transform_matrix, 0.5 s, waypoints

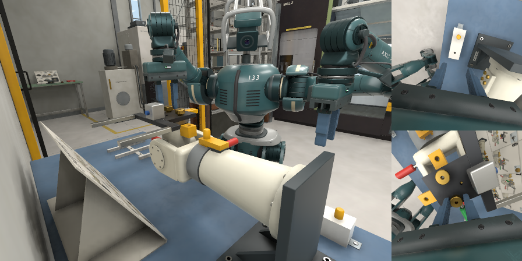R 502 -80 300, 0 0 -100, 86 -52 0, 30. L 446 317 243, 0 -1 -100, 95 -31 0, 44. Base. Camera 969 290 417, -81 -49 -32, -50 86 -4
right matrix: 0.516 0.856 0.002 0.502 0.856 -0.516 -0.001 -0.080 0.000 0.002 -1.000 0.300; gripper: 0.030
left matrix: 0.311 0.950 0.002 0.446 0.950 -0.311 -0.006 0.317 -0.005 0.004 -1.000 0.243; gripper: 0.044
base: 0.000 0.000 0.000

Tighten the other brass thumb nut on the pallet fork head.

right matrix: -0.310 0.951 -0.003 0.501 0.951 0.310 0.001 -0.080 0.001 -0.002 -1.000 0.301; gripper: 0.033
left matrix: 0.311 0.950 0.002 0.446 0.950 -0.311 -0.006 0.316 -0.005 0.004 -1.000 0.243
